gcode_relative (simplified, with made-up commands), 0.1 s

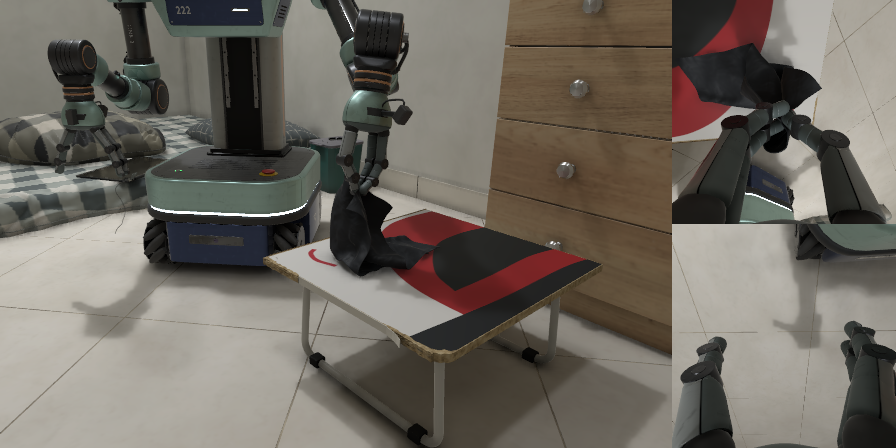R 328 -238 297, 0 0 -100, 0 100 0, 126, tips 0 -75 146, 12 74 147, -12 74 147. L 559 372 344, 18 -10 -98, 71 -68 20, 0, tips 0 6 146, 12 -2 146, -12 -6 148. Camera 1352 424 559, -94 -10 -34, -11 99 0

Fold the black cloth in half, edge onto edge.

G4 P0
